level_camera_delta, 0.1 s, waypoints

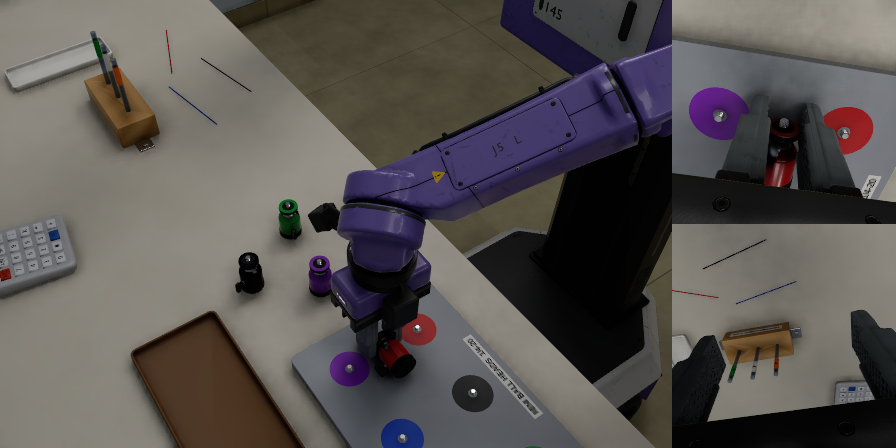R -181 452 900, 0 100 0, 54 0 -84, 94. L 33 711 461, 0 100 0, 85 0 52, 24. Camera 741, -2 75 66, 100 2 0

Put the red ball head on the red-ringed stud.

R501500499 L504469494488500493499
